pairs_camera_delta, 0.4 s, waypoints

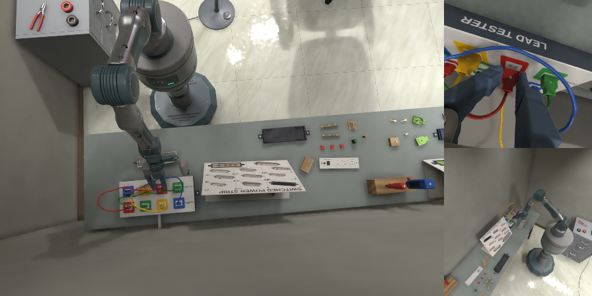R -279 180 1208, 5 75 66, 100 -8 2, 28. Base. Camera 1307, 1 -14 -99

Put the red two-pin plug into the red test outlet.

position x=+0 y=+2 z=+21 rotation rx=+0.4 ry=+0.1 rz=+0.0 grip=-9 | base forward=+0 left=+0 turn_left=+0.0
